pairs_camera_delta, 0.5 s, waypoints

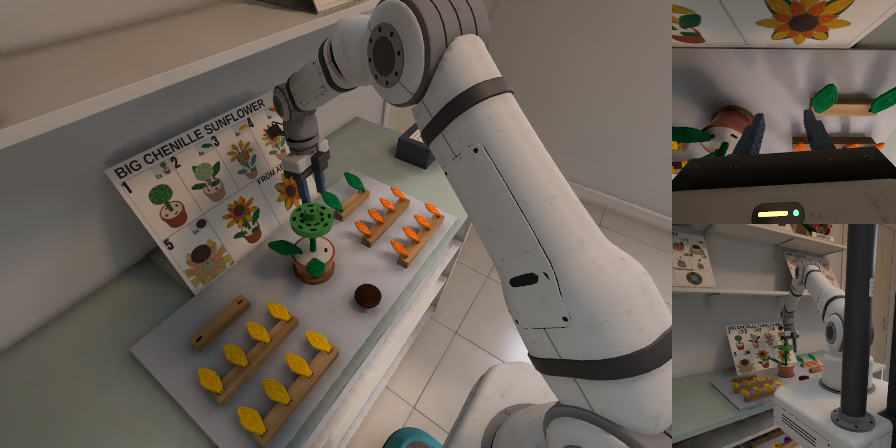R -52 -68 813, 12 76 63, 53 -59 61, 49. Base. Camera 644, 2 -70 -71

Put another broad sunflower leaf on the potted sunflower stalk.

position x=+38 y=-16 z=+53 rotation rx=-0.2 ry=+4.8 rz=+3.5 | base forward=+0 left=+0 turn_left=+0.0
